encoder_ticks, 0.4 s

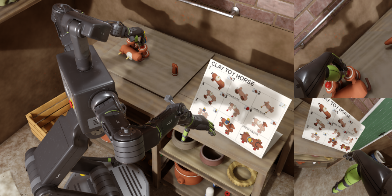R joints 19 118 -24 138 77 -42 52, 352 -348 197, 0 0 -100, 100 0 0, 96, tips 15 -12 123, 21 106 124, 4 106 125, -13 107 122, -28 104 102. L joints 16 95 -34 124 28 -48 80, 446 432 123, 27 9 -96, -92 -27 -28, 0, tips 15 -42 124, 23 -51 125, 6 -48 124, -10 -40 61, -21 -39 55. Torso joints 351. Base. Camera -204 -1163 1359, 28 66 -70, 91 -41 -3
2266,3394,1780,3617,2920,1575,2645,96,15,-12,123,21,106,124,4,106,125,-13,107,122,-28,104,102,2232,3131,1660,3463,2366,1501,2954,0,15,-42,124,23,-51,125,6,-48,124,-10,-40,61,-21,-39,55,351,0,0,2048

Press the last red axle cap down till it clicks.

2260,3390,1788,3615,2920,1570,2646,96,15,-12,123,21,106,124,4,106,125,-13,107,122,-28,104,102,2224,3109,1653,3446,2351,1505,2950,0,16,-49,122,23,-49,124,6,-45,123,-10,-41,60,-21,-40,55,351,0,0,2048
